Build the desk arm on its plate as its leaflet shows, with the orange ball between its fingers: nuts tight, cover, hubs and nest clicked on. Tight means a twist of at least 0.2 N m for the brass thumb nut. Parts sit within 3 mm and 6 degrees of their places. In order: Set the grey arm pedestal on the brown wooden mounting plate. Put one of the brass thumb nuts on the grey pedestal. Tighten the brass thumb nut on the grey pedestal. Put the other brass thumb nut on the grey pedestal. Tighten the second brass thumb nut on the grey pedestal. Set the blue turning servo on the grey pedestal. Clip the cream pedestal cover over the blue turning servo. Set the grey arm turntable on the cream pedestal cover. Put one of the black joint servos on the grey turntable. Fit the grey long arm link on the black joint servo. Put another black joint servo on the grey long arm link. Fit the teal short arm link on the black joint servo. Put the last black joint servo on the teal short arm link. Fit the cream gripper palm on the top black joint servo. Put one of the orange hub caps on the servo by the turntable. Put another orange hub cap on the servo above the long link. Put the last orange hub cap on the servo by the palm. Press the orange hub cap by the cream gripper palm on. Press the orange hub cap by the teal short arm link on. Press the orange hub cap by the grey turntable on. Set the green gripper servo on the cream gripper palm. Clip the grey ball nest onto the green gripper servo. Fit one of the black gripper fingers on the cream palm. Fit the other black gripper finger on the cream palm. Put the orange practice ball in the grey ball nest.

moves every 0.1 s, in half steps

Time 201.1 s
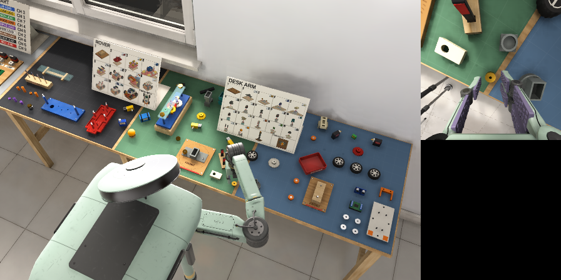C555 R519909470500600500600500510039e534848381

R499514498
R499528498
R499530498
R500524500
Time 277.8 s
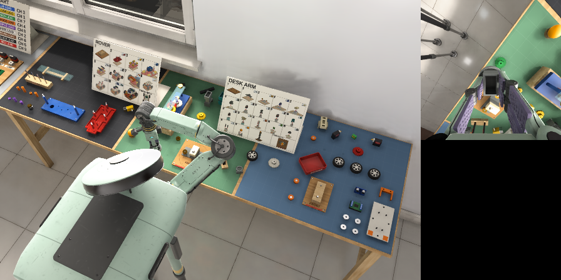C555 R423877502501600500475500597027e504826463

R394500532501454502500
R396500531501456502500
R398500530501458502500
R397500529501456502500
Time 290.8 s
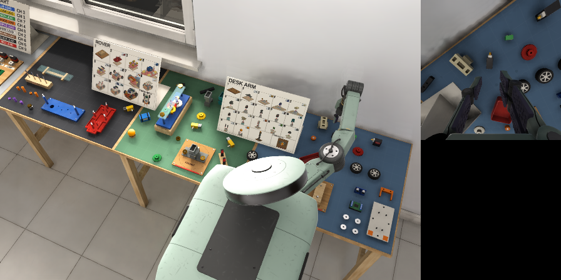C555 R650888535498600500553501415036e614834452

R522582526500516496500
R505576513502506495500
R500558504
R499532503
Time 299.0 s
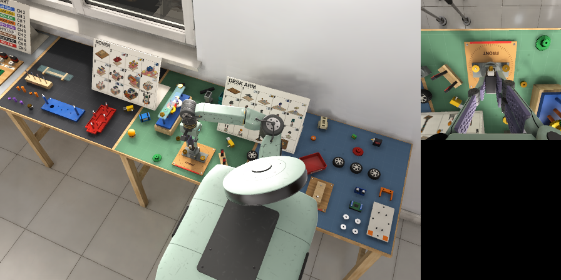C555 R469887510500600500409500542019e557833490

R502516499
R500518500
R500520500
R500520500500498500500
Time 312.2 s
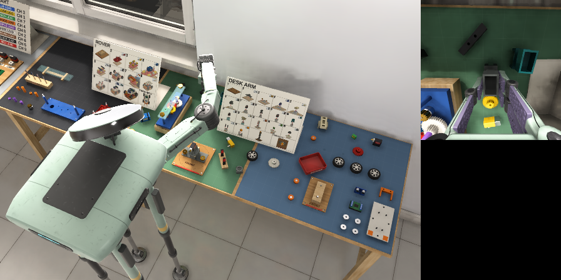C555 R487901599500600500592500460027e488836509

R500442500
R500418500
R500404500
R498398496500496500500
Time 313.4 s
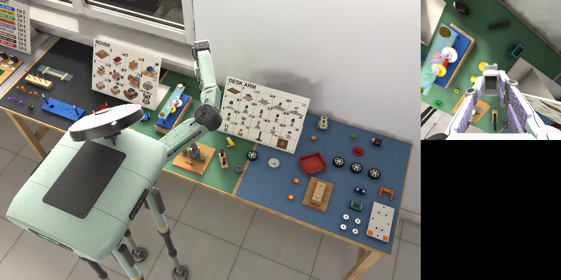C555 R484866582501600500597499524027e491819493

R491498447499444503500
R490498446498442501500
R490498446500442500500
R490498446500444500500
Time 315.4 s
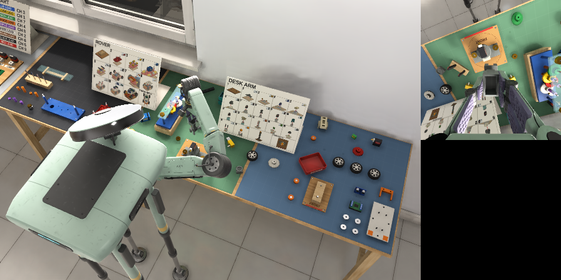C555 R473863523500600501424500565027e498826439

R490512452498448501500e486500447
R493530468500464500500e490506461
R497540484500482500500e500518478
R499528494
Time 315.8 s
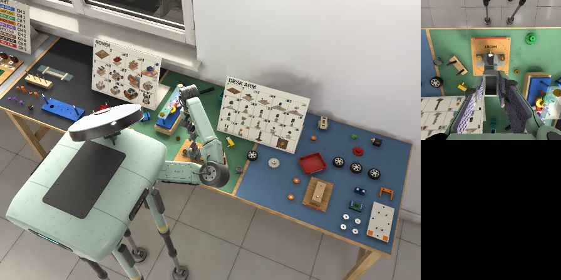C555 R471868515500600500409500541027e497828431

R499510498
R500500500500500500500
hold
hold
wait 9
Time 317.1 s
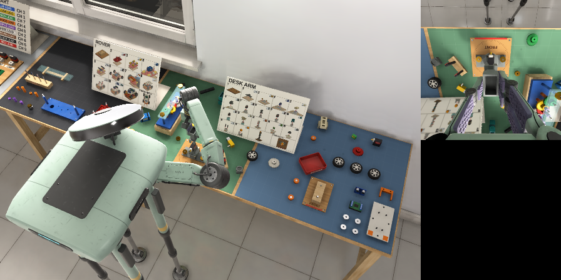C555 R471870515500600500409500541027e497829430

R496504491
R492510482
R491510478
R490508481
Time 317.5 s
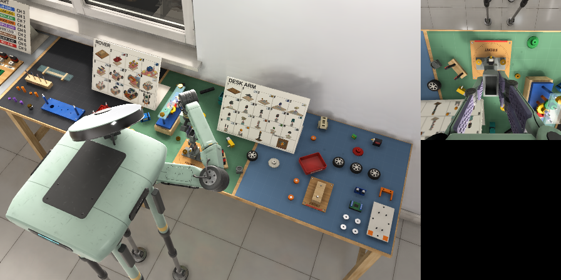C555 R470871512500600501409500541027e496830427

R495506487
hold
R500508500
R500514500
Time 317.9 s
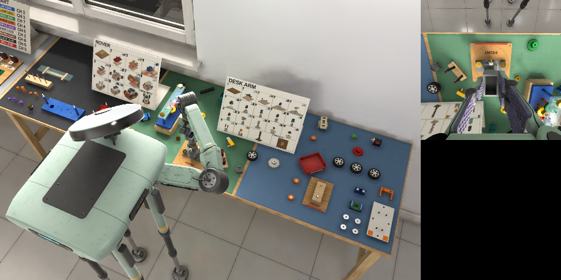C555 R469873510500600500409500541027e496831426

R500518500
R498520501
R498522501
R500522500
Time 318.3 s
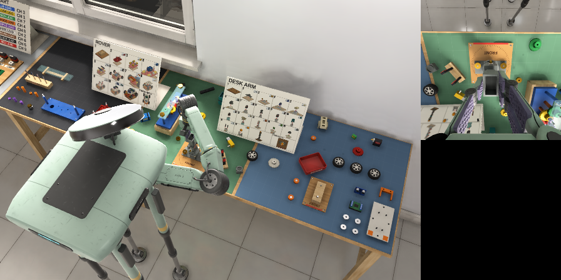C555 R469877510500600500409500541027e497834426

R500514500
hold
R500500500
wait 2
R500500500500500500512
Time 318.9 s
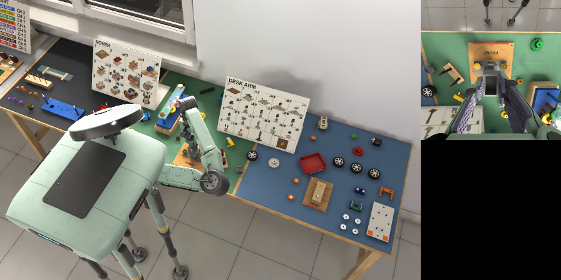C555 R469879510500600500409500541027e497835426

hold
hold
hold
hold
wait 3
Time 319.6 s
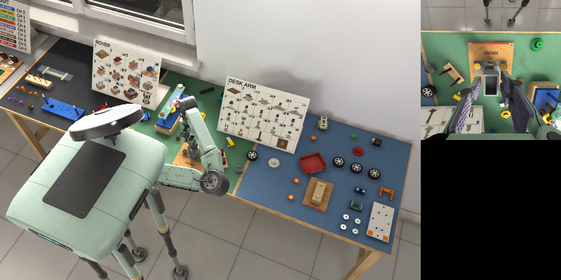C555 R469879510500600500409500541039e497835426

R500472500e494480501
R501446502500504500500
R498440516500518500500
R495450535500536500500
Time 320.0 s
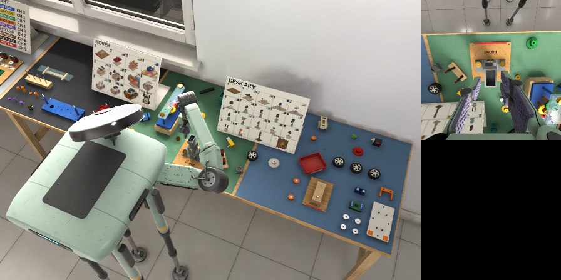C555 R469870511500600501411500546039e495829427

R492472549498548501500
R493494555498556501500
R492504558500558500500e507476553
R491506556502558499500e511490556
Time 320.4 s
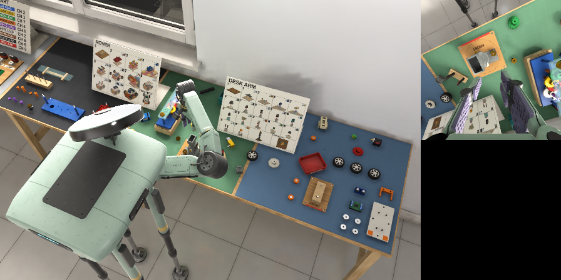C555 R467867523500600499436500577039e495819438

R491506556502558499500e514502559
R493506555500560500500e517512565
R494506557500560500500e512510564
R492506558502560499500e503496558
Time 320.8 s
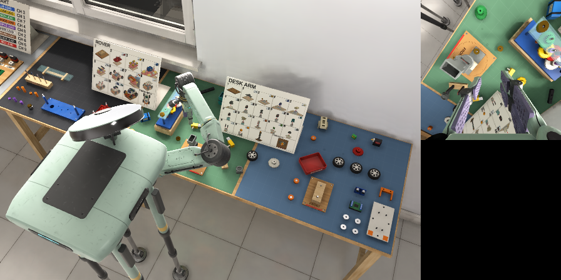C555 R466868535500600499476501597039e498820452

R491504556502558499500e503502558
R492502558500558500500e501500558
R494504557500558500500e501506558
R494502557502558499500e499506555
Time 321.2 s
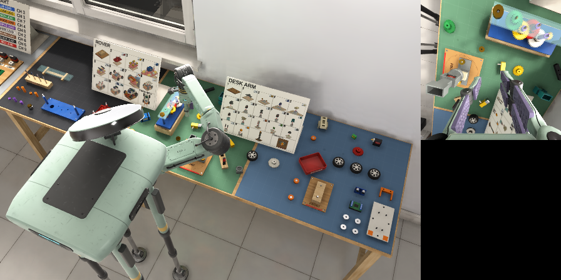C555 R464869548500600499519501598039e498820465

R494502557502560499500e495502554
R493502555502558499497e495510554
R494502557502558499500e493508555
R494500557501558502500
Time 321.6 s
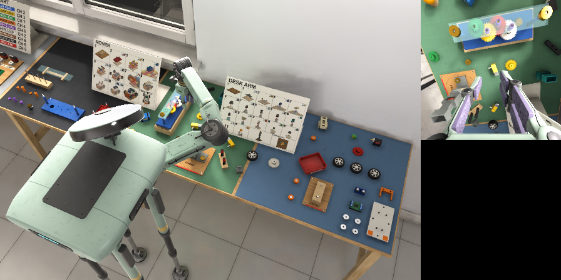C555 R463869560500600500560500580036e497821478

R495500559503558501500
R494500557502558499500e487508551
R494500557502558499500e487514556
R494502557500558500500
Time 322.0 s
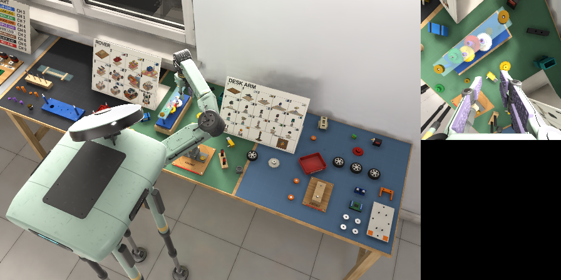C555 R461869573500600500589500546036e494821489

R491502556502558499500
R491502556502558499500
R491504556502558499500e477506549
R490506554502558499500e481522552
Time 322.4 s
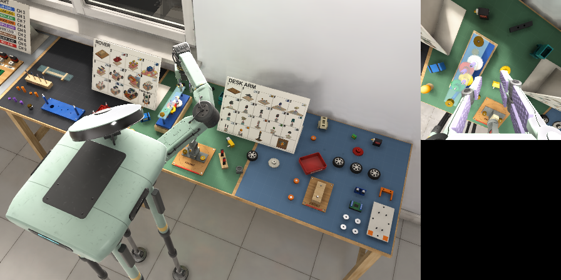C555 R459870585500600500600500504036e488820500

R490508554500560500500e475514550
R489506555500560500500e470502547
R488506553502558499500
R489510550502556499500
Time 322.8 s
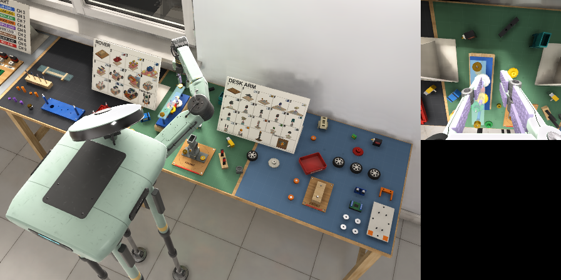C555 R457871597500600500592500460036e482822511

R488510553500558500500
R486510554500558500500
R486510554501558497500
R488510553501558497500
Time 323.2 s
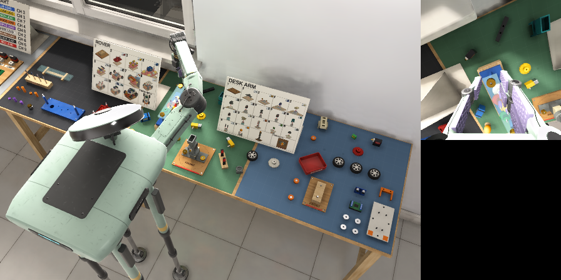C555 R454874609500600500565499424036e473823521

R487512551500558500500
R487512551500558500500
R487514551502558499500
R487522551502556499500
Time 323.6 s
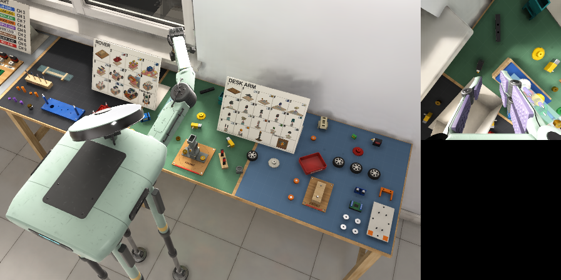C555 R451876620500600499526499403036e461827532

R489546546502550499500
R490572539502540499500
R496586521502524499500
R499582507502508499500
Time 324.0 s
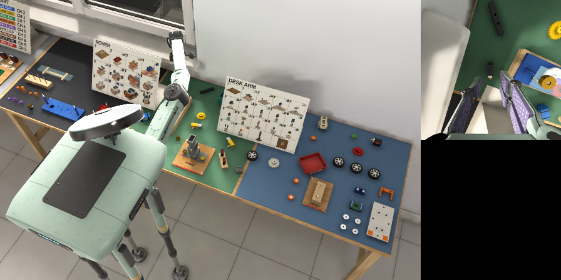C555 R449890628500600499496499400036e455835538

R500570500
R500556500
R500532500
hold
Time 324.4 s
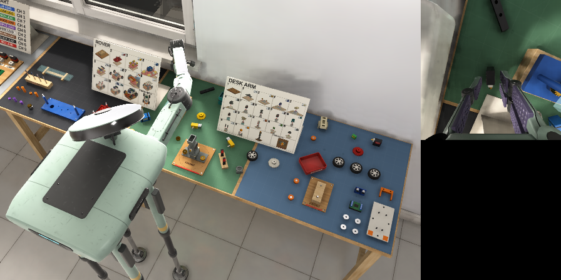C555 R450902628500600500496500400036e457840538

hold
hold
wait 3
R498518501500498500500
R496536502500496500500
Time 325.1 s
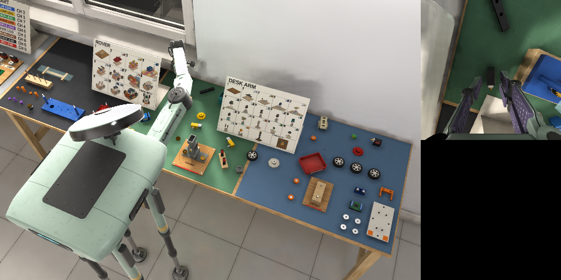C555 R449903628500600500496500400036e457841538

R498542501
R500534500
R502520499500500500500
hold
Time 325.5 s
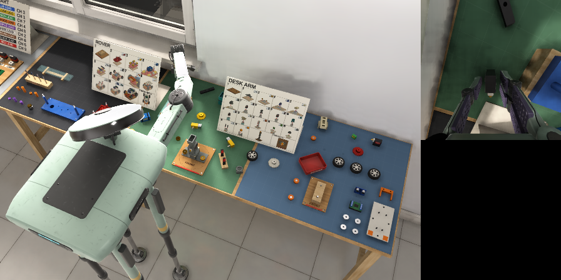C555 R449911628500600500498500400036e458844539

R500500500
R500498500500500500464
hold
hold
